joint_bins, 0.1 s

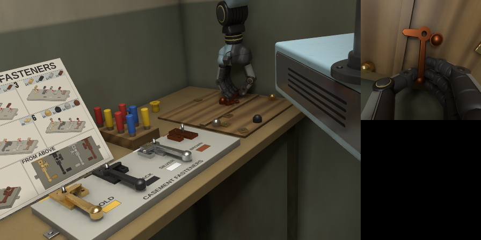R joints -11 58 2 82 -6 38 -40, 826 167 32, 3 -2 -100, 54 84 0, 11, tips 0 -18 175, 30 16 177, 0 16 178, -30 17 177. Torso joints 621. Base. Camera -372 403 401, 94 -1 -35, -6 -99 -11

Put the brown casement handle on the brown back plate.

128 128 128 128 128 128 128 0 128 128 128 128 128 128 128 128 128 128 128 128 128 128 128 128
